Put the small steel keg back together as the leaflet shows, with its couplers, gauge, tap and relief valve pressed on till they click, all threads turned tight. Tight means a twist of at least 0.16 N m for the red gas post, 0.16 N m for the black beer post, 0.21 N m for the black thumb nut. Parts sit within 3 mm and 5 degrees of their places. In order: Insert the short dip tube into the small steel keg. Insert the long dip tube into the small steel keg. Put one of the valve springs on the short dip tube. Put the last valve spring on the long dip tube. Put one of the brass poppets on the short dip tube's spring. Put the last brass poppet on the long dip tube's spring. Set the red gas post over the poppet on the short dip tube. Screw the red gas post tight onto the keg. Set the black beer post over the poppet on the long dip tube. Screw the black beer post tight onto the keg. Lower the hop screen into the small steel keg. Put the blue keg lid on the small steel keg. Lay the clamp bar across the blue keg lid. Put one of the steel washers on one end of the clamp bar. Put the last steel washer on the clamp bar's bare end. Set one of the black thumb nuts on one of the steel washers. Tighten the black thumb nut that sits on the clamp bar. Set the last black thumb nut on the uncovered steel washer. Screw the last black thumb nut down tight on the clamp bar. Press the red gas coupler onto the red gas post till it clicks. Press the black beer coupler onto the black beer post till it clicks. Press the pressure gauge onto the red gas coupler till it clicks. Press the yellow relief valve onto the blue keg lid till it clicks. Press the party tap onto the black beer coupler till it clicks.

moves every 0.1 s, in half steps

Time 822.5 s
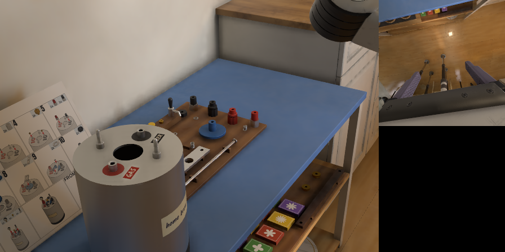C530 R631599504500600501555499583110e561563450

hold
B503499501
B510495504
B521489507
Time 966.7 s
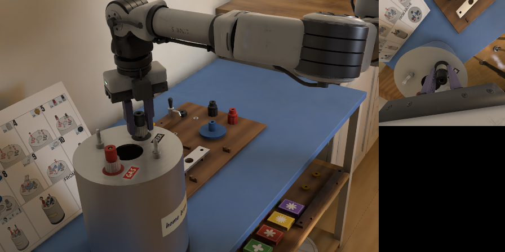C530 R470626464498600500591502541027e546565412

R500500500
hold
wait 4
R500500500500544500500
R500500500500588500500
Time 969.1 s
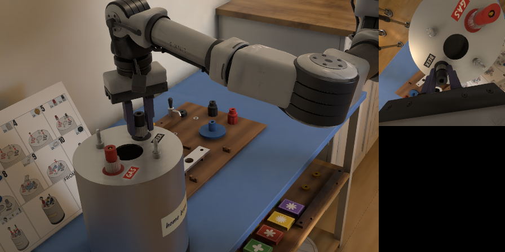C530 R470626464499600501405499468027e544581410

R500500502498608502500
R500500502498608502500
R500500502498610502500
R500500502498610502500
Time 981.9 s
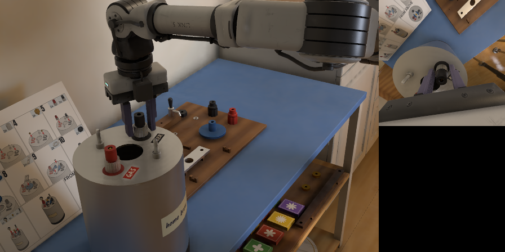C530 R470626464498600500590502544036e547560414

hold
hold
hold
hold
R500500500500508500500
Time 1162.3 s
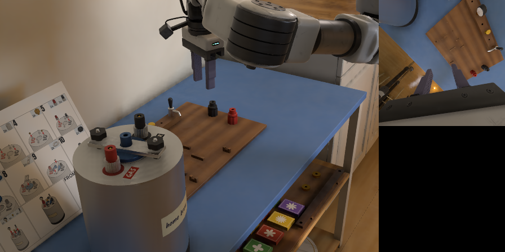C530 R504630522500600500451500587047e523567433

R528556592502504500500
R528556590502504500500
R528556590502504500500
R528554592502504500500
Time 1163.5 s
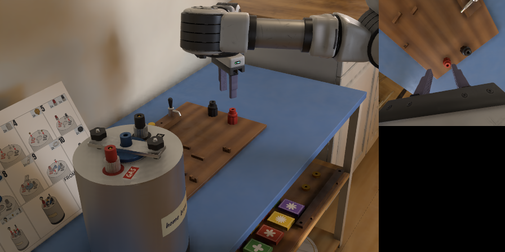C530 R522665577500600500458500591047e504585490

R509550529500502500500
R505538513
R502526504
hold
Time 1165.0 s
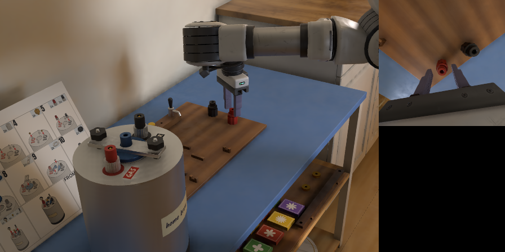C530 R526683581500600500459500591047e505595497

R500542500
R500528500
R500518500
hold
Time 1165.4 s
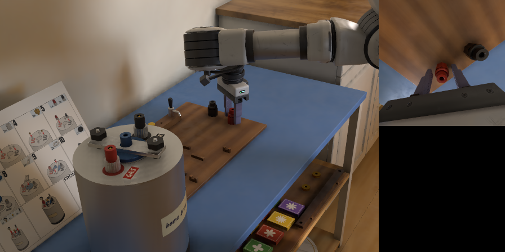C530 R526689581500600500459500591047e505598498

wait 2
R500500500500500500460
R500500500500500500460
R500500500500500500460
R500500500500500500460
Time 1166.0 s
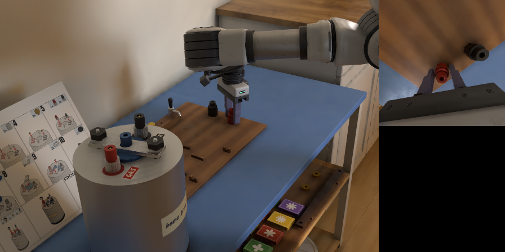C530 R526689581500600500459500591031e505598498

R500500500500500500469
hold
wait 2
R498480498
R497458494
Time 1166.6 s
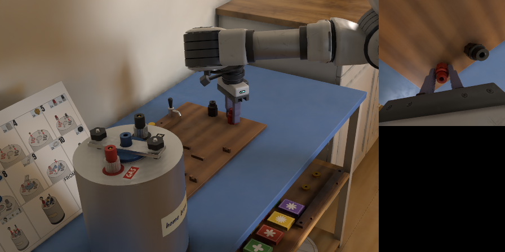C530 R526688581500600500459500591030e505598498

R490434481500498500500
R484420464500496500500
R476418445500496500500
R470426428500496498500e500456413
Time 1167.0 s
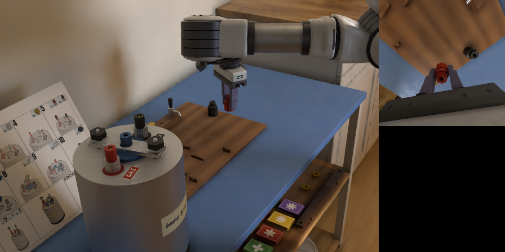C530 R522673574499600501457499590030e504588489

R465432419498494498500e505460406
R463432417498494500500e511460407
R465432419500494500500
R465434417500494500500
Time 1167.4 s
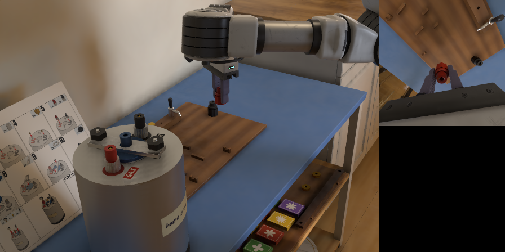C530 R515658557500600501453499588030e506579469

R465436417498494500500
R465436417498494500500
R463434419500492500500
R463434417500494500500
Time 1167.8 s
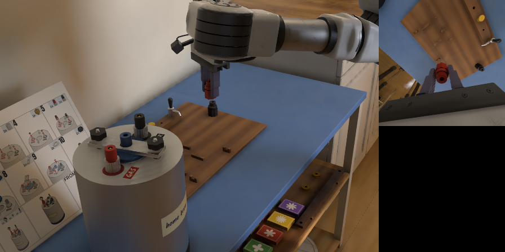C530 R507645540499600501449499586030e513571450

R465434417500494500500
R465434417498494500500
R465434419498494500500
R463434419498494500500
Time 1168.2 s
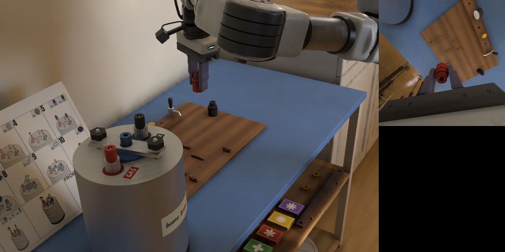C530 R499631523499600500445499584030e523565435

R463434419500492500500
R463436417500494500500
R463438415500494500500
R462444413498494500500
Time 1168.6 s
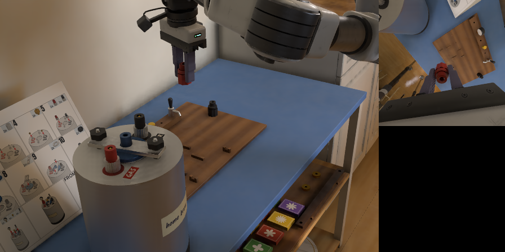C530 R492617506499600501442499581030e533562424

R460452409498494500500
R458460407500494500500
R457468402500496500500
R457478400500496500500
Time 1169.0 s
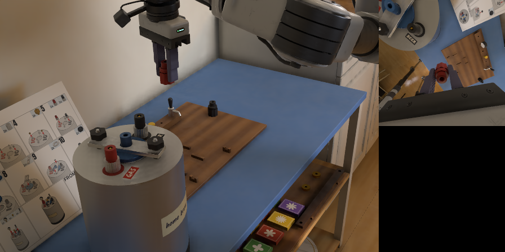C530 R483608487499600501438499579030e541561417

R455488400498496500500
R455496398498496500500
R456498396498496500500
R455500398500496502500
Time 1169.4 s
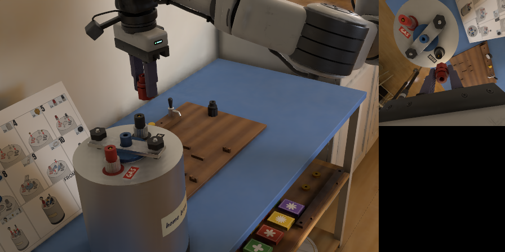C530 R473607466500600500436500577030e546564413

R455500398500496502500
R457502400500496500500
R460500407500496500500
R465504419
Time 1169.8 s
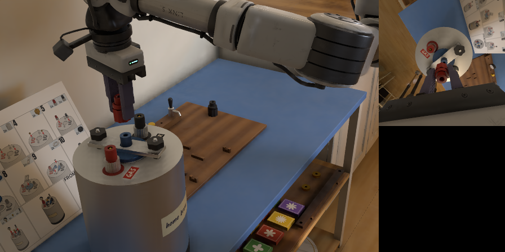C530 R464607445500600501434499575030e547566411

R473514440498498502500
R482526462
R490528481
R497520492
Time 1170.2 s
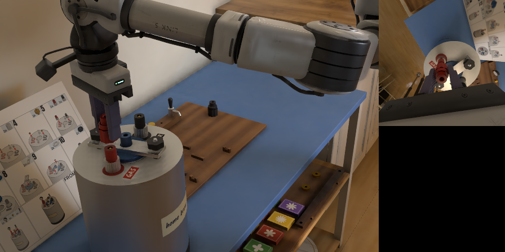C530 R460611436499600500434499575030e546569411

R498508498
R500502500
hold
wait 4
R500502502
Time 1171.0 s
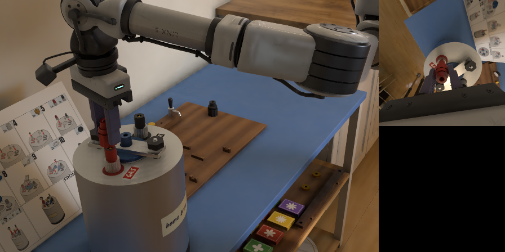C530 R460612436499600500434499575030e546569411

R500508500
R502512500500498498500
R502512500
R500512500
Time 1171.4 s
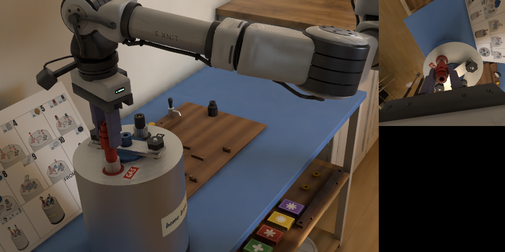C530 R460614436500600500433500574030e546570410

R500512500
R500512500
R500512500
R500512500
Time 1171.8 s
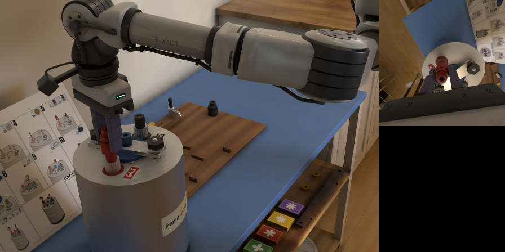C530 R460617436500600500433500574030e546571410

R500512500
R500512500
R500512500
R500512500
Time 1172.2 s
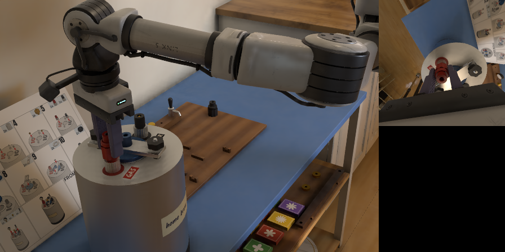C530 R460619436500600500433500574030e546573410

R500512500
R500512500
R500514500
R500518500500500500500
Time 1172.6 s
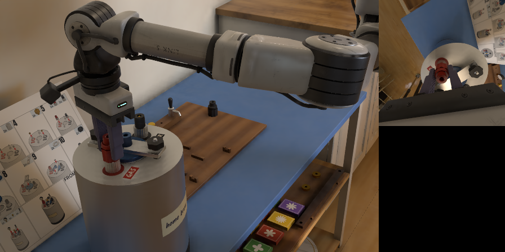C530 R460620436499600500433500574030e546573410

R500524500
R500528500
R500532500
R498502500
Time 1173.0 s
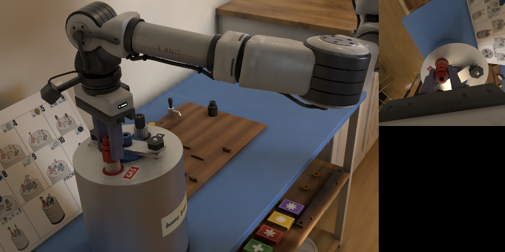C530 R460620436499600500433499574030e546573409

hold
hold
hold
hold
hold
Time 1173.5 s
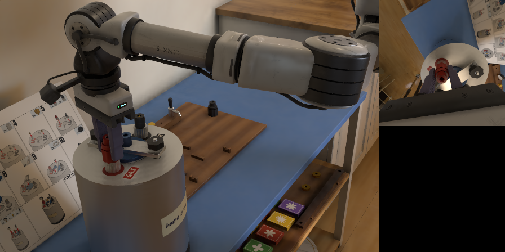C530 R460620436499600500433500574030e546573409

R500500500
R500498500
hold
hold
hold
R500498502500500500517
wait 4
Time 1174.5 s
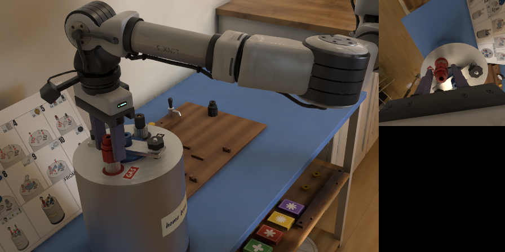C530 R460620436499600500433500574047e546573409

hold
R500490498
R500470498
R505448511
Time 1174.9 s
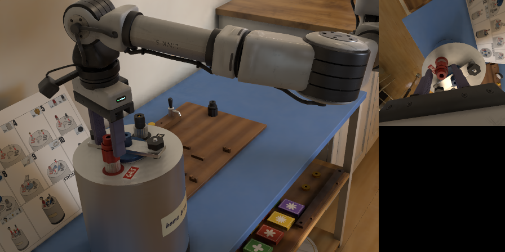C530 R460616436499600500433499574047e546572410

R510432531
R517442560
R524468585
R530492604500502498500
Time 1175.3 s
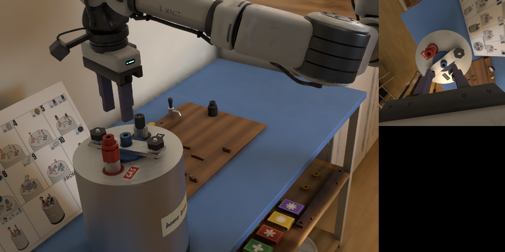C530 R464607450499600500433500574047e546566412

R532498608
R534500609500502500500
R534500607500502500500
R534502609
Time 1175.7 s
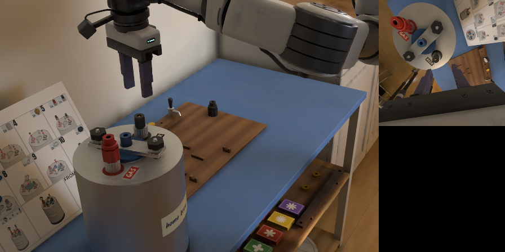C530 R472607472499600499434500575047e542563415

R532504608500502498500
R532508608
R532514606502502500500
R532524604502504500500
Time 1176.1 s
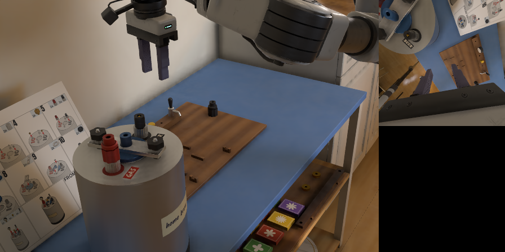C530 R479609494499600499435500576047e535562422

R532532602
R531538600
R529546598500502500500
R529552596500504500500
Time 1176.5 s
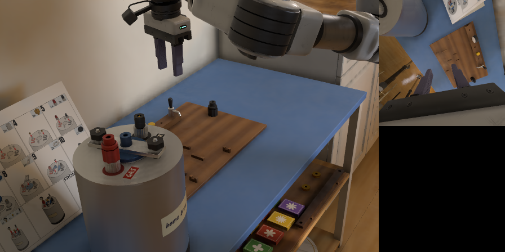C530 R485617515500600499437500577047e526563432

R529556594
R528556592502504500500
R528556592
R528558592500504500500
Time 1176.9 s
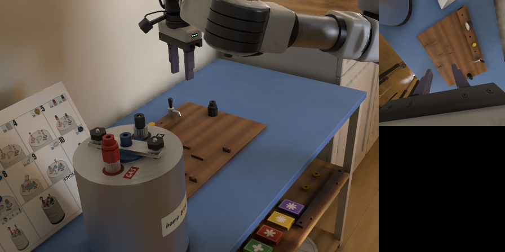C530 R491629534500600500438500579047e517567445

R530558592
R527556594502502500500
R527556594502502500500
R528556592502504500500
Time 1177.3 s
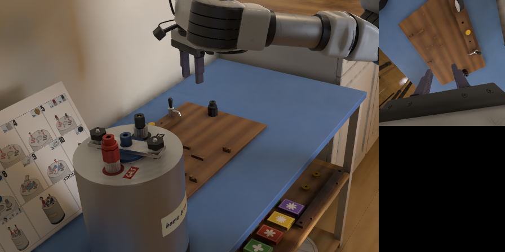C530 R498641554500600499440501580047e509572462

R530558592500504500500
R530558592500504500500
R527558594
R527556594502502500500
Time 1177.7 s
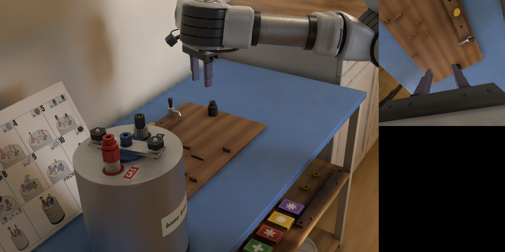C530 R504653573500600499442501581047e505578481

R528556592502504500500
R526556588
R525558583
R521558565500502500500
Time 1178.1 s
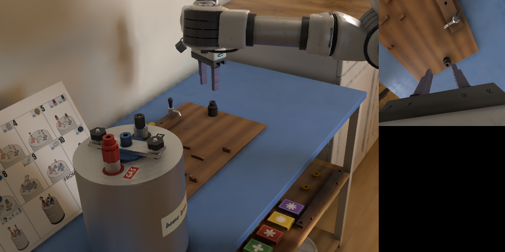C530 R510665591501600499443501582047e505586500

R513556542
R506546521502502502500
R503532508
R500518504
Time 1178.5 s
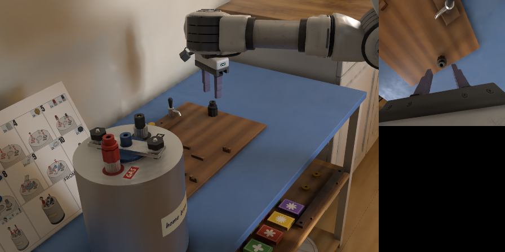C530 R511674595500600500444500583047e507592507

hold
hold
hold
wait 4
R500518498
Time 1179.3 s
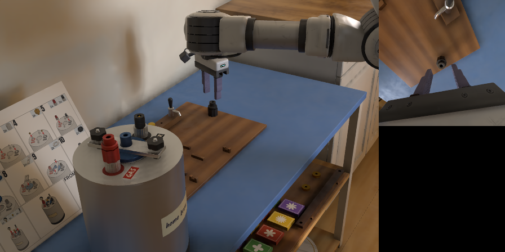C530 R511674595500600500444500583047e507592507

R500536496
R500548498
R500548500
R502544500
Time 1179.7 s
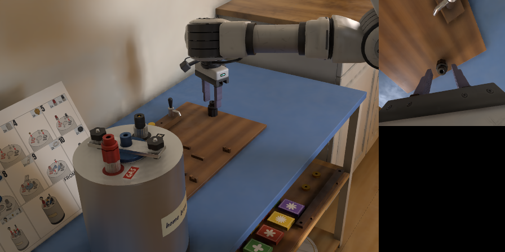C530 R511683594500600500444500583047e507597508

R502538500
R500526500
R500516500
R500508500
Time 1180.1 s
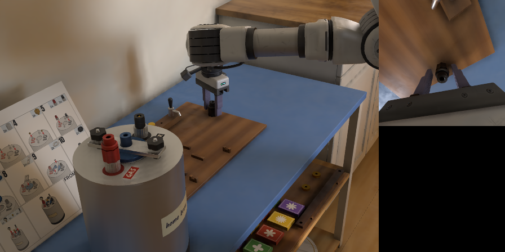C530 R511689594500600500444500583047e508600509

hold
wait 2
R500498500500500500460
R500498500500500500460
R500500500500500500460
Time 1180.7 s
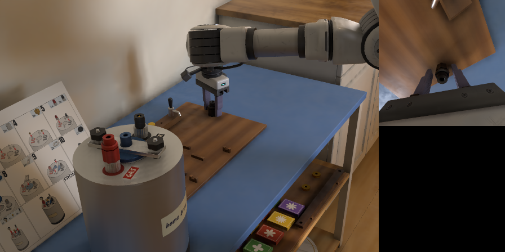C530 R511689594500600500444500583044e508600509

R500500500500500500460
R500500500500500500470
hold
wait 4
R498482498
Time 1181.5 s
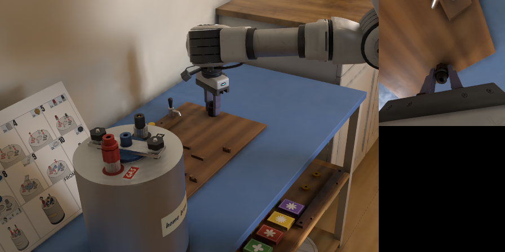C530 R511689594500600500444500583029e508600509

R499460494
R494434479
R488420460
R481420439
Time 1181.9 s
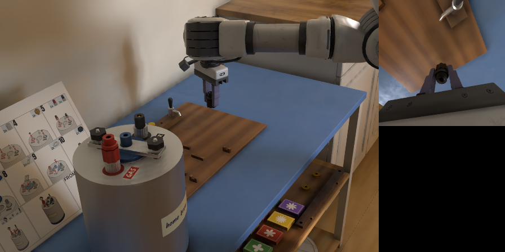C530 R510677590500600500444499583029e506593503

R477428423
R476434415
R474436410498500498500
R474438410
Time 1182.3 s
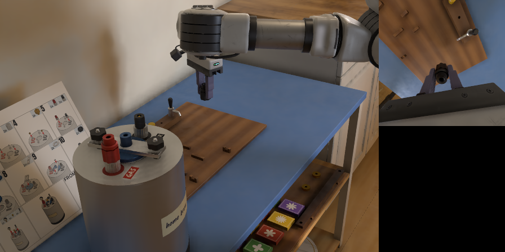C530 R505663573500600500444500583029e504583485

R474438412
R474438412
R474438412
R474438412
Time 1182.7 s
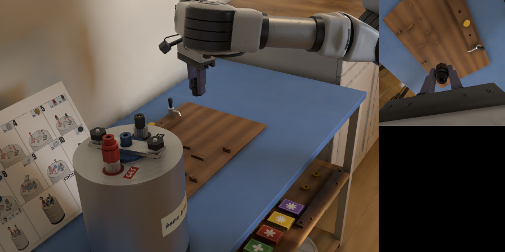C530 R499650555500600500444500583029e507575466

R474438410
R474438410
R474438412
R474438412
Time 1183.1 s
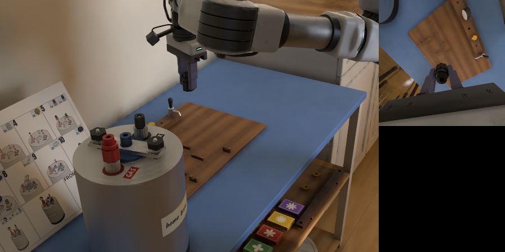C530 R493637537500600500444500583029e514568449

R474438412
R474438412
R474438412
R472438412498502500500
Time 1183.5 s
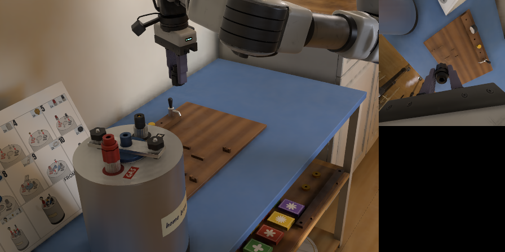C530 R487624519500600500444500583029e524563435

R472440410
R474446408
R473452404
R471460402
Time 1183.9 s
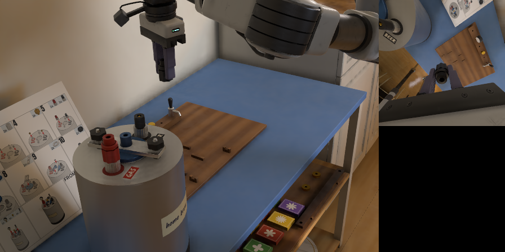C530 R482612499500600499445500584029e533560425

R469468398
R470480396500500500500
R470490396
R471498404
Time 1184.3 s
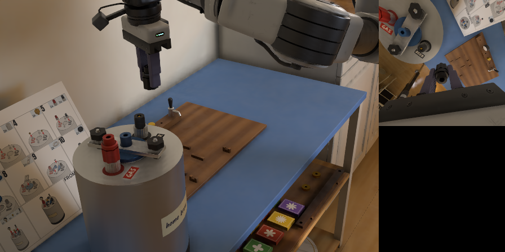C530 R475607478500600500445500584029e541562417

R475504417
R483516438
R489526458
R492526479
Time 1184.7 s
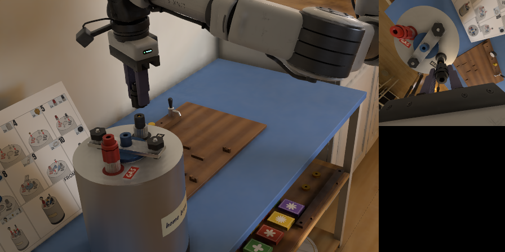C530 R471610464500600499445500584029e545565413

R497520494
hold
R500504500
hold
hold
